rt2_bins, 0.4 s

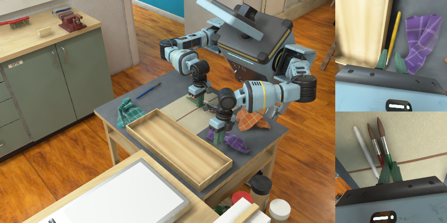R 472 -5 877, 0 0 -100, 100 0 0, 10. L 629 267 907, 17 0 -99, -99 0 -17, 23. Base. Camera 1425 945 1890, -48 -62 -62, -76 65 -6

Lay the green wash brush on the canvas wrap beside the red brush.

0 129 128 122 128 128 128 237 131 128 115 128 128 128 203 128 128 128
